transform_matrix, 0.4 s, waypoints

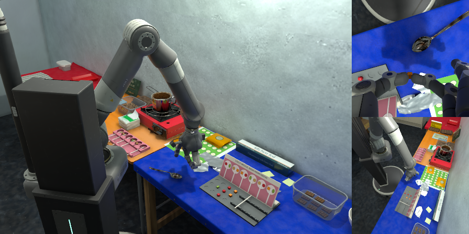R 321 -331 88, 3 2 -100, 84 54 4, 4, tips 0 -16 158, 30 96 176, 0 12 160, -30 95 176. Base. Camera -798 -481 917, 87 17 -46, 19 -98 -1
matrix: -0.545 0.838 0.035 0.321 0.838 0.545 0.023 -0.331 0.001 0.042 -0.999 0.088; gripper: 0.004; thumb: 0.000 -0.016 0.158; index: 0.030 0.096 0.176; middle: 0.000 0.012 0.160; ring: -0.030 0.095 0.176
base: 0.000 0.000 0.000

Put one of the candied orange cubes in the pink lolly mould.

matrix: -0.675 0.737 0.038 0.409 0.738 0.674 0.036 -0.210 0.001 0.052 -0.999 0.087; gripper: 0.000; thumb: 0.000 -0.010 0.155; index: 0.030 0.096 0.175; middle: 0.000 0.003 0.156; ring: -0.030 0.096 0.175
